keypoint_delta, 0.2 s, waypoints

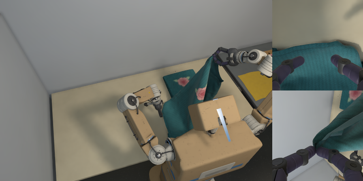R 413 854 871, -53 58 62, 17 79 -59, 0, tips 0 -10 144, 0 5 143. L 138 1298 800, 24 97 6, -8 -5 100, 44, tips 0 31 146, 0 -30 146. Base. Camera 1409, -2 80 60, 100 3 0

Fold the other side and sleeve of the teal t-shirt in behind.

R501500500t500524486i500470479 L526521521502498497501499506t500499500i500500500 B500500500
